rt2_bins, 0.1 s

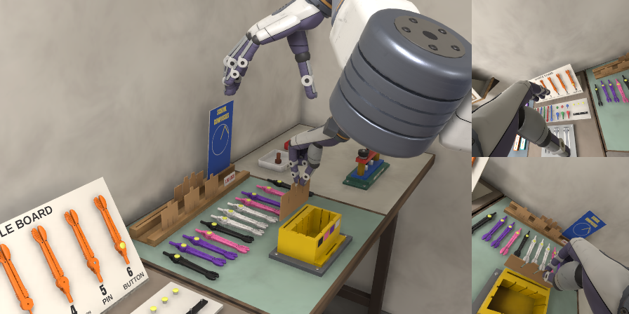R 475 -258 160, 8 -2 -100, 89 -45 8, 0, tips 15 41 125, 16 54 125, 6 45 65, -10 41 58, -21 41 52. L 522 20 432, 0 0 -100, -100 0 0, 96, tips 15 12 123, 21 -106 124, 4 -106 125, -13 -107 122, -28 -104 102. Base. Camera 444 787 643, 15 -91 -39, -98 -18 4

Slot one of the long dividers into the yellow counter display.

0 120 128 127 128 128 128 255 128 128 128 128 128 128 128 128 128 128 128 128 128 128 128 128 128 128 128 128 128 0 128 128 128 128 128 128 128 128 128 128 128 128 128 128 128 128 128 128
